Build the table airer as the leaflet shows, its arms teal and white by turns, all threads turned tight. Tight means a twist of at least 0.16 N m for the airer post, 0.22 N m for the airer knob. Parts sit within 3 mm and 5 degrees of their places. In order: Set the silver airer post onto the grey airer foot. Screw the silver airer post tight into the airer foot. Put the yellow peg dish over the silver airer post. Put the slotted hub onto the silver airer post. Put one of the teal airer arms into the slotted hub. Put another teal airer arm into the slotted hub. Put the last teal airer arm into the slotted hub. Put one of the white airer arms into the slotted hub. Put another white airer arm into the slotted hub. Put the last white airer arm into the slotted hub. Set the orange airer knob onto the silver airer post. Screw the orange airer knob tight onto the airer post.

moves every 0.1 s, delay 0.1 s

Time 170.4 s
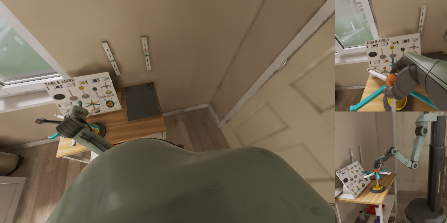C559 R367647326432574497504508600028t520524648i521590651m507553589r487548580e465659262

R514504494i498498499
R512504491
R509504487
R504504484
R500504484i498498500
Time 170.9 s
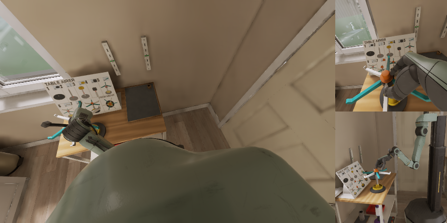C559 R372647321432574497504508600028t520524648i520589650m507553589r487548580e470661258

R495504484
R491504485
R487504488
R485504492
R485497497
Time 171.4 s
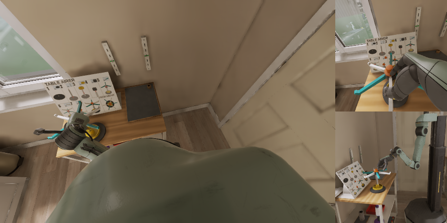C559 R368648315433574497504508600026t520524648i519586650m507553589r487548580e468661257

R491481502i499501500
R492477511i499503500
R490487524
R490501527i500502500
R494514518i500501500
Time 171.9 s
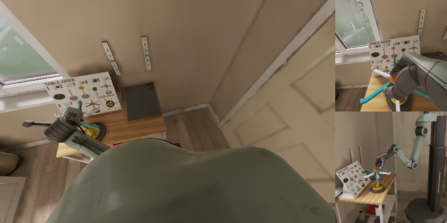C559 R363642323433574496504509600027t520524648i519588650m508553590r487548580e459657263

R500519509
R508514504
R514509502
R515504501
R515504498
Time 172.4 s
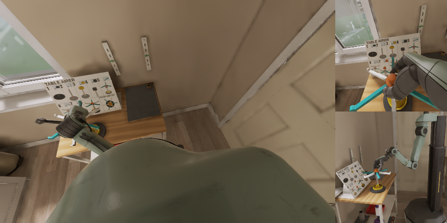C559 R367648326432574496504508600028t520524648i520590650m507553590r487548580e465659262

R514504494
R512504490
R509503487i498498500
R505503485
R500504484i498497500
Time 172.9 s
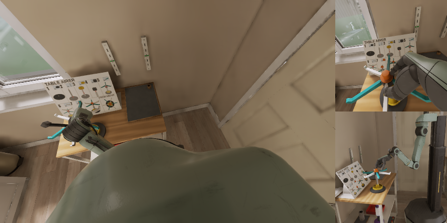C559 R372647321432574497504508600029t520524648i520591650m507553589r487548580e470661259

R496504483
R492504484i499495499
R487505487i500491499
R482506489i501486499
R480500492i502483499
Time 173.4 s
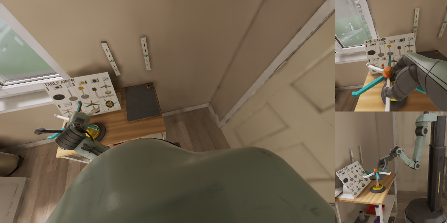C559 R369646316433574499506506600033t520524648i518599650m507553589r487548580e467661257

R483488496i502481498
R485482505i502480498
R485486520i502483498
R491496529500493501500i500495499
R502503527502483501500i499507501
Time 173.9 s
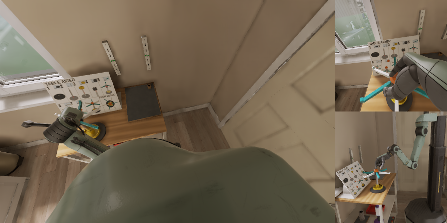C559 R363641323433574494501508600022t520524648i521578648m508553589r487548580e460657264

R509506521503475501500i499509501
R508507514503473501500i499508501
R503507508504473502500
R500508505504473502500
R500508504503480502500
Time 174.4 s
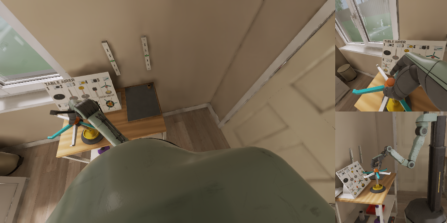C559 R366645329442575468453502588027t520524648i520588650m507553590r487548580e465656273

R501507501501494501500
R501506499500503500500
hold
hold
R500500501500501500500
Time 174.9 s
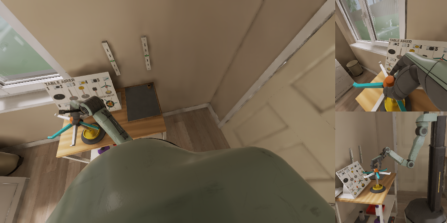C559 R366648329443575466450500586027t520524648i520588650m508553590r487548580e466657273

hold
hold
Rt500503500i500498500
Rt500505500i500496500
Ri500496500
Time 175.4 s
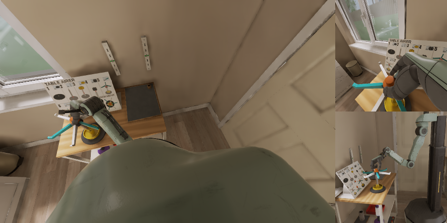C559 R366648329442575467450500587024t520527648i520587650m508553589r487548580e466657273

Rt500504500i500496500
Rt500503500i500496500
Ri500496500
Rt499503500i500496500
Ri500495500
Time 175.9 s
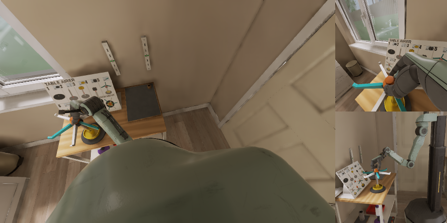C559 R366648329442575467450500587017t520531648i520582650m508553589r487548580e466657273

Rt500498500
Rt500498500i500495500
Rt501513497i502488497m500500499r500500499
Rt503529491i505474490m500500496r500500497
R501500499t504541484i507462482r500500496
Rm500500496r500500496
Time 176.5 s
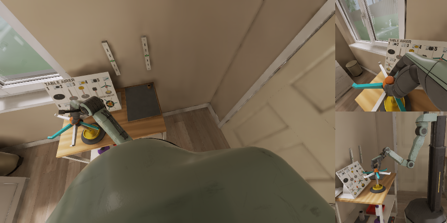C559 R366648329442575467450501587013t520533648i522577650m508553587r487548578e466657273

R501499499500504501500m500500496r500500497
R501499498500511501500r500500497
R501500497500519500500t505538485m501500496r500501497
R501500496500524499500
R501501496501526500500m500500496r500501497
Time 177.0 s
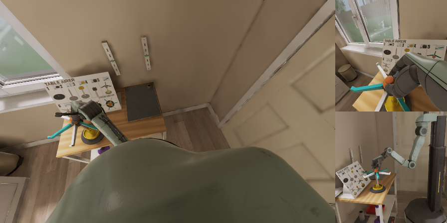C559 R366648329436574479470501595012t518534648i523577650m508553581r487549572e467659266

R501501496501526500500
R501501496500526500500m500500497r500501497
R501501496500527500500
R501501496501526499500t510536486i505462482m500501498r500501498
R500501497501523499500
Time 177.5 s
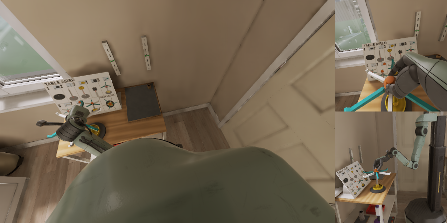C559 R366648328434574511518502598011t515536647i523578650m508553577r487550568e463659259

R501501498501517499500
R502501499501509499500t513535486r500501499
hold
Rt514536486
hold
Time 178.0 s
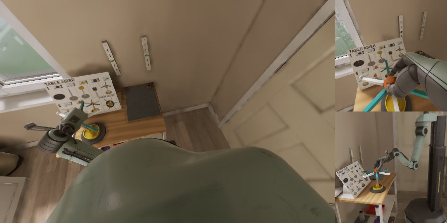C559 R367647328437574524537501593012t515535647i521578650m508554576r486552567e459658258

hold
R500501500500500500500t508521494i503477492
Rt500502500i500498500
R500502500500499500500t500499500i500501500
R500502500
